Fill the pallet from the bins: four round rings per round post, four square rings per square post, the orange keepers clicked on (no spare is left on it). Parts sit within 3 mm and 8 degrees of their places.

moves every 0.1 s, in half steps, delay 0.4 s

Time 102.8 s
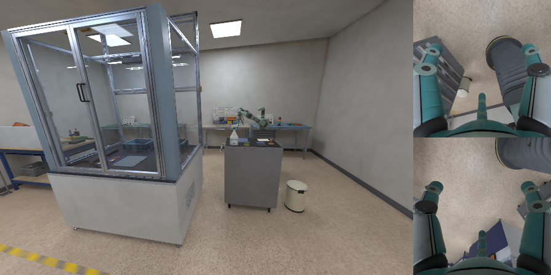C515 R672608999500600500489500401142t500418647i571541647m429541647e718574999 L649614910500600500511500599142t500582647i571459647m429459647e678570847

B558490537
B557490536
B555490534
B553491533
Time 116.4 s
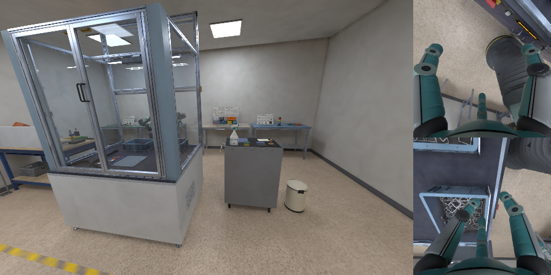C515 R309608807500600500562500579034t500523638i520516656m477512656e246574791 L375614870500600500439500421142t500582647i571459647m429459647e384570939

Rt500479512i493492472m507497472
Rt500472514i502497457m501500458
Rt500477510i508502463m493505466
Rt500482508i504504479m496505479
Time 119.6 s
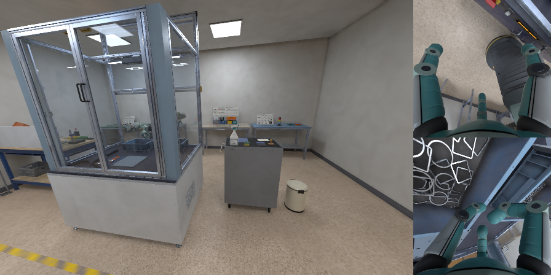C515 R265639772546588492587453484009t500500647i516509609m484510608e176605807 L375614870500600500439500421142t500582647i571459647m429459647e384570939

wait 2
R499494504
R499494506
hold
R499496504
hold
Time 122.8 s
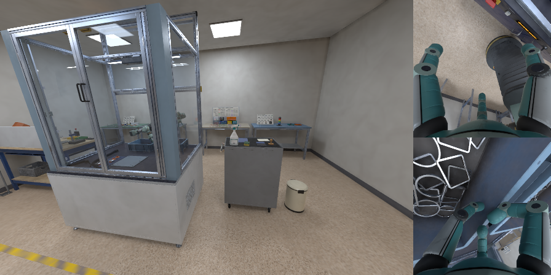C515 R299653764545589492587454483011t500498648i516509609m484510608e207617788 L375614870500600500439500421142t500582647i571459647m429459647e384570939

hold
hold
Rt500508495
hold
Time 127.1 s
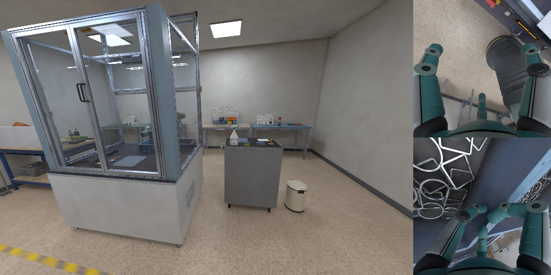C515 R340655756545589491587454483012t500504645i516509609m484510608e249619783 L375614870500600500439500421142t500582647i571459647m429459647e384570939

R425438478489482512500t500486512
R410470463486474520500t500485512 L498498502
R401486455483470523500t500487508
R394494450483470523500t500492504
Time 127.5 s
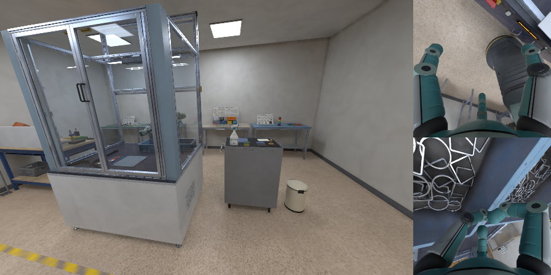C515 R333642757545589491588454486022t500520632i516509609m484510608e243613782 L376614870500600500439500421142t500582647i571459647m429459647e384569939

R392494451481470523500
R390494451481470525500
R392496451481468525500
R392498451481468525500
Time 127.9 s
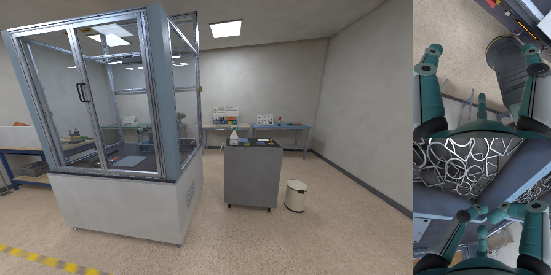C515 R314639748535593489594465506010t500502646i516509609m484510608e233607783 L375614870500600500439500421142t500582647i571459647m429459647e383569939

R392498451481468525500
R390496451481468525500
R390496451481468525500
R392496451479468524500
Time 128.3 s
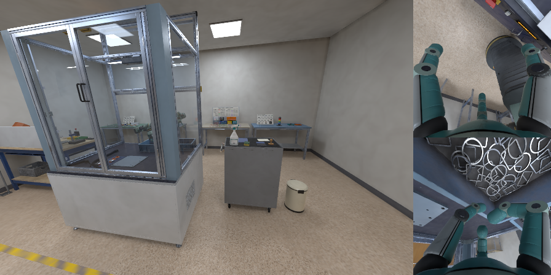C515 R291639737523596482594484531009t500500646i516509609m484510608e223604784 L375614870500600500439500421142t500582647i571459647m429459647e384569939

R391496453479470524500
R391496453481470525500
R392498451481470525500
R392498451481468525500
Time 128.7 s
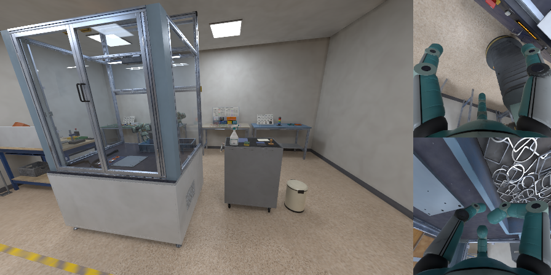C515 R270639727512596474586503551009t500500646i516509609m484510608e213603786 L375614870500600500439500421142t500582647i571459647m429459647e384570939

R392500451481468525500
R391506453481468525500
R393514453479468522500
R393524453479470522500
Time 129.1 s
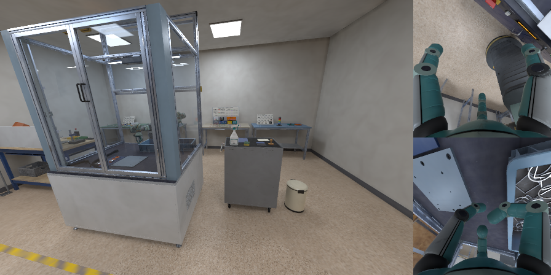C515 R249639717504593464572522566009t500500646i516509609m484510608e204604789 L375614870500600500439500421142t500582647i571459647m429459647e384570939

R393528453479470522500
R395532454481470525500
R395534456481468525500
R395536456479468524500
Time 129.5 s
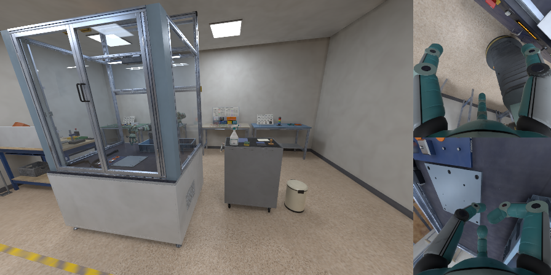C515 R231642709499589454556538574009t500500646i516509609m484510608e195608793 L375614870500600500439500421142t500582647i571459647m429459647e384570939

R395536456479468522500
R395534454479470522500
R399534457481470523500
R414528462484474519500
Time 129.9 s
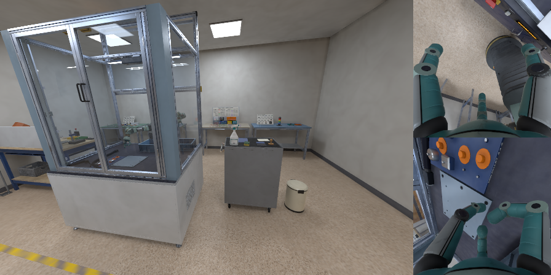C515 R212649699496582443532555577009t500500646i516509609m484510608e188611798 L375614870500600500439500421142t500582647i571459647m429459647e384570939

R432520472487480516500
R460508486
R484500497495496503500
hold
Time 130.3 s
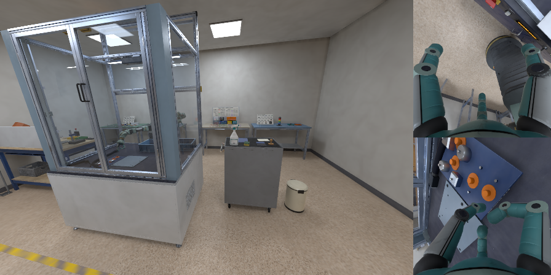C515 R191656690498574433507567574009t500500646i516509609m484510608e185612800 L375614870500600500439500421142t500582647i571459647m429459647e384570939

hold
hold
hold
hold
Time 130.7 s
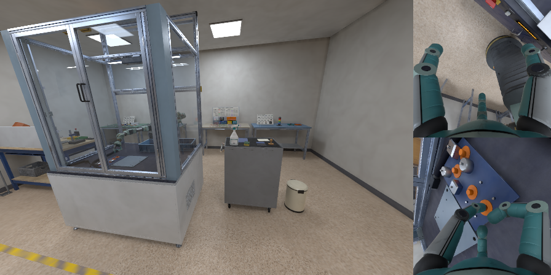C515 R188657688498572431503569572009t500500646i516509609m484510608e185613800 L375614870500600500439500421142t500582647i571459647m429459647e384570939

R495516485494500501500
R490538467487502501500
R490560461485502501500
R490568467488502500500
R492556480
R495536495496500501500
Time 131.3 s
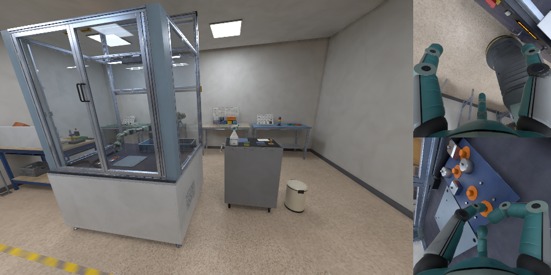C515 R187660685498570429503571570009t500500646i516509609m484510608e188613798 L375614870500600500439500421142t500582647i571459647m429459647e384570939

R499516506
R502508511
R503502517
R506500522
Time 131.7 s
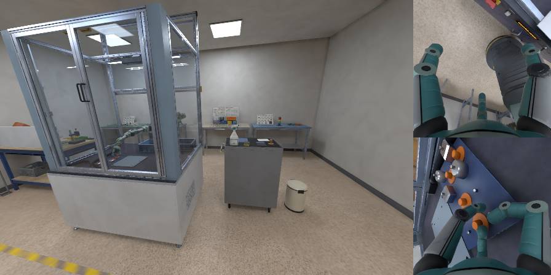C515 R186672679497566425503575566009t500500646i516509609m484510608e197618793 L375615870500600500439500421142t500582647i571459647m429459647e384570939

R505498526
R505498524t500503499
R505496517t500505498
hold
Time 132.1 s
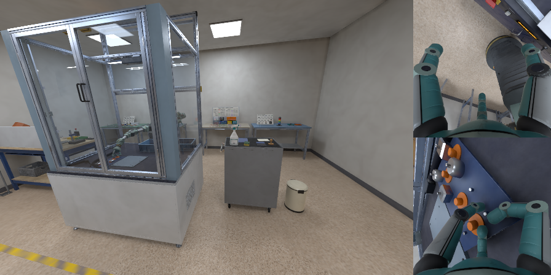C515 R186673681497566425503576565011t500498647i516509609m484510608e193617794 L375614870500600500439500421142t500582647i571459647m429459647e384570939

Rt500509496
Rt500510495
Rt500511495
Rt500512494
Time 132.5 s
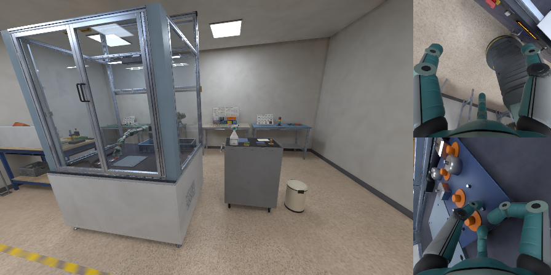C515 R186673683497566425503576565014t500493650i516509609m484510608e190616797 L375614870500600500439500421142t500582647i571459647m429459647e384570939

R503496513t500513493
R505494517t500514493
R506494522t500515492
R505494524
R505494526t500518490
R505494527t500520489
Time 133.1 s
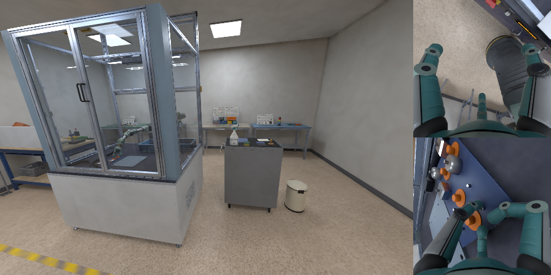C515 R186673684497565424503576565015t500491651i516509609m484510608e189616797 L375615870500600500439500421142t500582647i571459647m429459647e384570939

R494494529t500520488
R497500524t500514491
R502504519504500499500t500509493
R506504522506500499500
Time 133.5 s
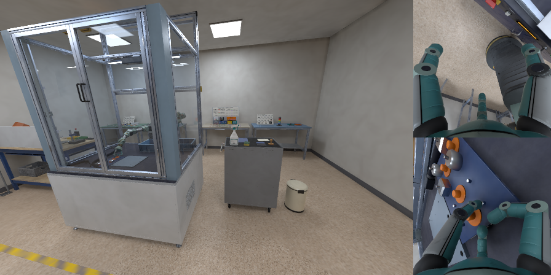C515 R188672687497565424503576565011t500503645i516509609m484510608e185615799 L376615871500600500439500421142t500582647i571459647m429459647e384570939

R507504526508500500500t500507495
R506504528510500500500t500506495
R505504527510500500500t500504497
R505502527508502500500t500504498
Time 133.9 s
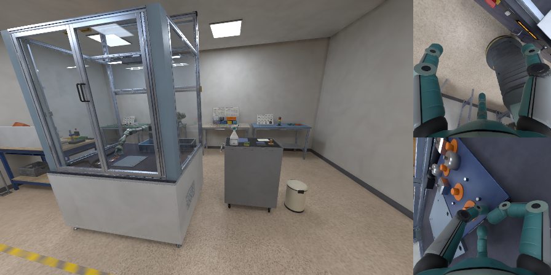C515 R187672690497566425503575566013t500505643i516509609m484510608e182614802 L375614870500600500439500421142t500582647i571459647m429459647e384570939

R505502527506500499500t500502500
R505494526506500499500t500493505
R504494519t500492505
Rt500493504
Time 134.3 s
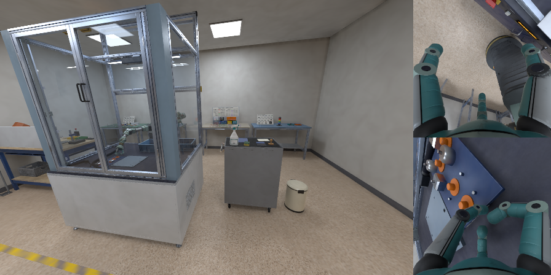C515 R188673695497570429503571570015t500509641i516509609m484510608e179613804 L375615870500600500439500421142t500582647i571459647m429459647e384570939

hold
hold
R500478492
R497458477
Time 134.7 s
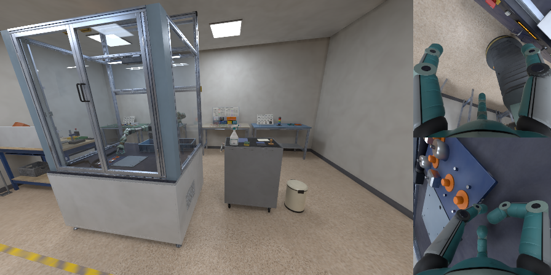C515 R189673698497572431503569572010t500502646i516509609m484510608e177612806 L375614870500600500439500421142t500582647i571459647m429459647e384570939

R492454447494500499500
R487466424490500500500
R488494420490500500500
R489522434491500502500
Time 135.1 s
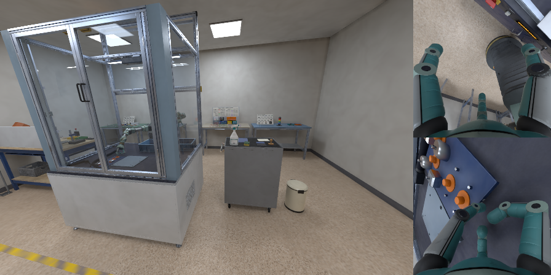C515 R189670696497572431503569572009t500500647i516509609m484510608e179612805 L375614870500600500439500421142t500582647i571459647m429459647e384570939

R492536462491502502500
R495532487
R495518503
R500508510500500500500
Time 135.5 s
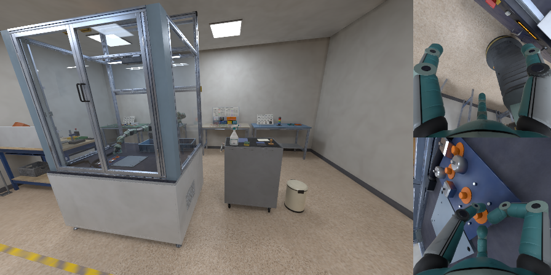C515 R187669682498569427503573569009t500500647i516509609m484510608e194616794 L375615870500600500439500421142t500582647i571459647m429459647e384570939

R501506516
R504508521t500502499m500500501
R505506526t500504498m500501501
R506506528t500507497
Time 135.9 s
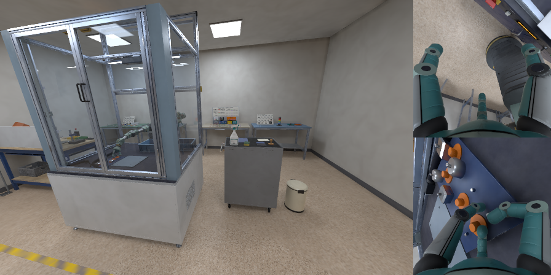C515 R186673680497567425503575566010t500498648i516509609m484509608e198619792 L375614870500600500439500421142t500582647i571459647m429459647e384570939

R505504524t500508496
Rt500509495
Ri501501500
Rt500512494
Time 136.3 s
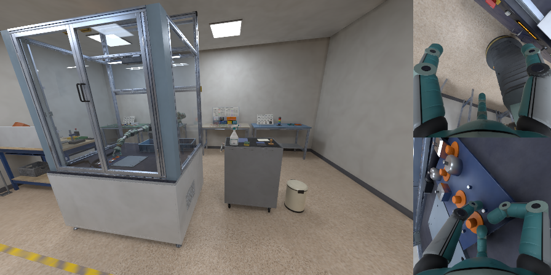C515 R187674683496566425503575566014t500492650i516509609m484510608e192617795 L375614870500600500439500421142t500582647i571459647m429459647e384570939

hold
Rt500514493
R502500502t500515492
R500498492t500516491
R497498483t500517490i500501500
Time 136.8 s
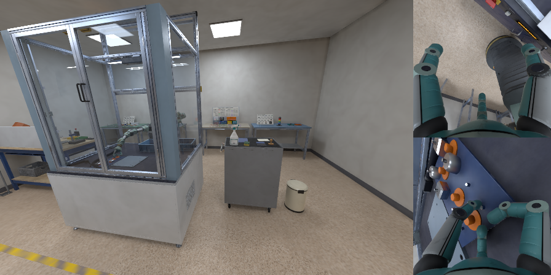C515 R187674684497567426503575567015t500491651i517509608m484509608e190616796 L375615870500600500439500421142t500582647i571459647m429459647e384570939

R497502483t500516491
R499506487t500515492
R499512496t500513493
R498516500t500510494i500499500
Rt500508495
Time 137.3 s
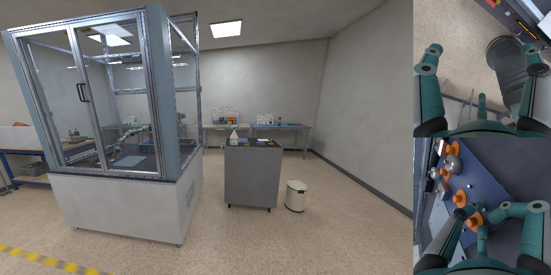C515 R186673681497566425503575566010t500500646i517510608m484510608e196618793 L375614870500600500439500421142t500582647i571459647m429459647e384570939

Rt500507496
Rt500506497
Rt500505497
Rt500505498
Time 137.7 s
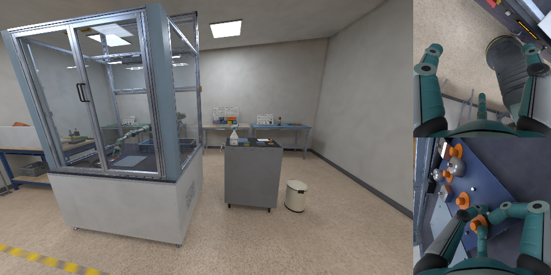C515 R186672680497566425504575566013t500505643i517510608m484510608e200620791 L376614871500600500439500421142t500582647i571459647m429459647e383570939

R500514510504500501500t500504499
R502512519506500499500t500503499
R503512525508500500500t500503499
R503512527512500500500t500504498
R505510527514500501500t500507496
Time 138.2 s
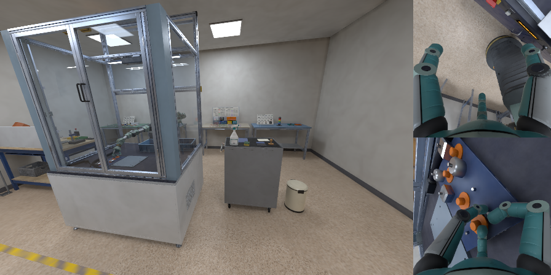C515 R186672680497566425503575566012t500504645i517509608m484510608e199620792 L376615871500600500439500421142t500582647i571459647m429459647e384570938

R505508527515500499500t500510495
R505506526513500499500
R505504527515500499500t500514493
R506502530515500499500t500517492
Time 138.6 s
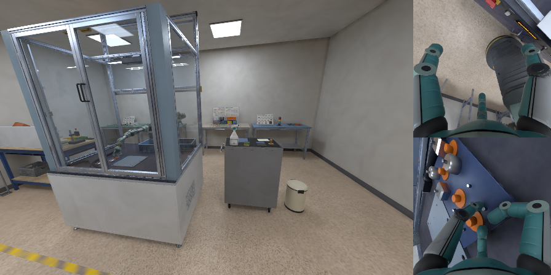C515 R187674683497570429503572570014t500493651i517509608m484510608e193617794 L375614870500600500439500421142t500582647i571459647m429459647e383570938

R506500532515500499500t500522489
R500500531514500501500t500524488
R498504528514500501500t500524487
R501508523512500500500t500521487
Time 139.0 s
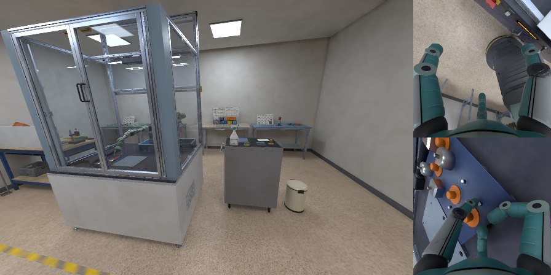C515 R188674686497575434504566575019t500485653i517509608m484510608e192616795 L375615870500600500439500421142t500582647i571459647m429459647e384570939

R503510523513500499500t500521486
R504512519t500521486
Rt500520487
hold
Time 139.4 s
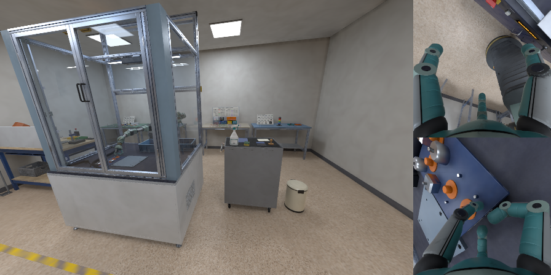C515 R188673691497579438504562578011t500497648i517509608m484510608e190615796 L375614870500600500439500421142t500582647i571459647m429459647e383570939

hold
R500498502502502500500
R497484493498502502500
R494478472485500501500
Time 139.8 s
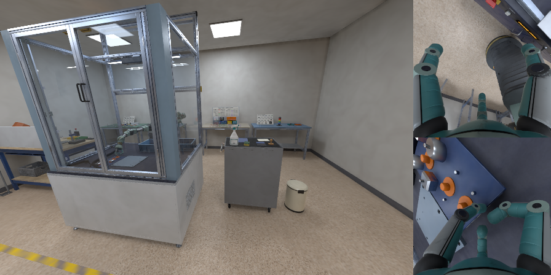C515 R189672692498580440504560580011t500502645i517509608m484510608e189614797 L375614870500600500439500421142t500582647i571459647m429459647e383570938

R491474453475500501500t500492506
R490484449471500500500t500488509
R492492451475500501500t500487509
R492496470484500501500t500491506
R497496487t500494503
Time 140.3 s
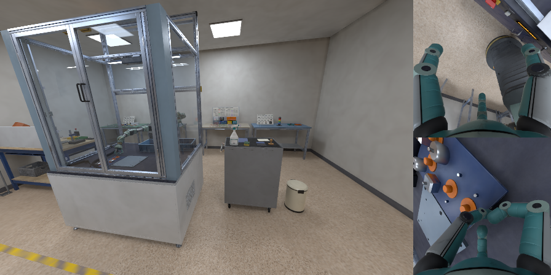C515 R187670687497575434504566575020t500516636i517509608m484510608e190615796 L375614870500600500439500421142t500582647i571459647m429459647e384570939

hold
hold
hold
hold
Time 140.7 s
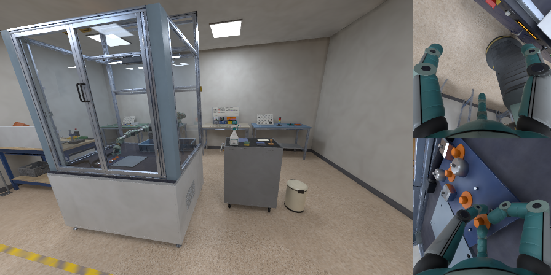C515 R186669679497567426503574567010t500501646i517509608m484510608e197617793 L375615870500600500439500421142t500582647i571459647m429459647e384570939

hold
hold
hold
R503496507
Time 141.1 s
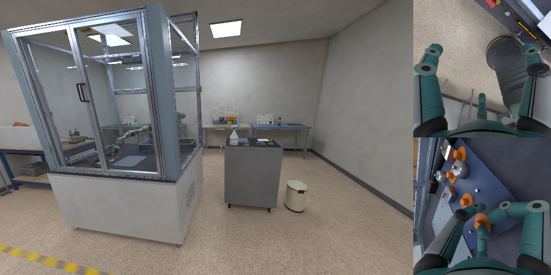C515 R186669679497567426503574567009t500500646i517509608m484510608e197617792 L375614870500600500439500421142t500582647i571459647m429459647e384570939

hold
R501494506
hold
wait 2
R501504506
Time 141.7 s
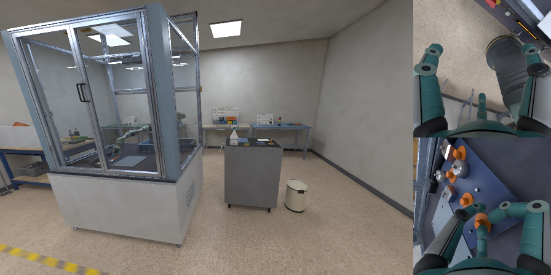C515 R186669680497567426503574567009t500500646i517509608m484510608e197617793 L375614870500600500439500421142t500582647i571459647m429459647e384570939

R501512506
R501516506
R501514506
R502508511
R503502513
R501498513
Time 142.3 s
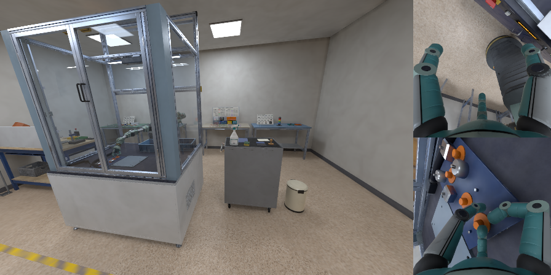C515 R186671680497567426504574567009t500500646i517509608m484510608e197618793 L375614870500600500439500421142t500582647i571459647m429459647e384570939

hold
hold
Rt500502499
Rt500503499
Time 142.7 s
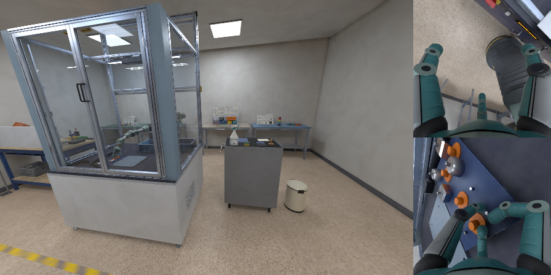C515 R186673681497567426503574567010t500499647i517509608m484510608e195618794 L375614870500600500439500421142t500582647i571459647m429459647e384570939

hold
R504498511
R503502515t500503499
Rt500504498
R502500509
Rt500507496
